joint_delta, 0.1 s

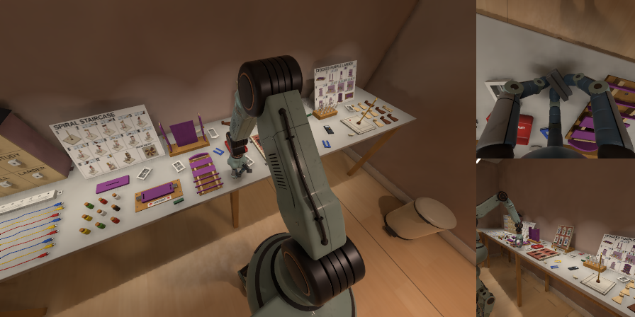R joints 7 40 111 1 24 -77, 456 -56 37, 0 0 -100, 34 94 0, 19, tips 0 -18 146, 21 11 147, -10 4 147. Torso joints 318. Base. Camera 35 173 745, 55 -31 -78, -49 -87 0

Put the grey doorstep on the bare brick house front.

R540467508503523593482t500504498i491495496m507498496 B500500500
